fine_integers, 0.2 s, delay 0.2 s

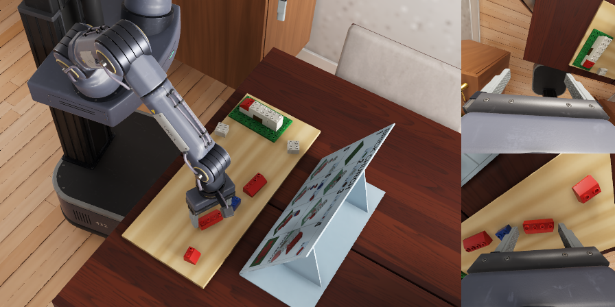R 494 -399 46, 0 0 -100, -60 -80 0, 80. L 478 203 247, 0 0 -100, 0 -100 0, 110. Base. Camera 797 -1137 1391, -20 56 -81, 93 36 3
49354,-39890,4588,-29780,9901,57,7962,47758,20320,24665,-31415,3,32,11000,0,0,0

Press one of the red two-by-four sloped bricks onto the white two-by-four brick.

49244,-39927,2911,-29792,9861,55,7162,47760,20325,24665,-31418,2,17,11000,-5,-4,-3
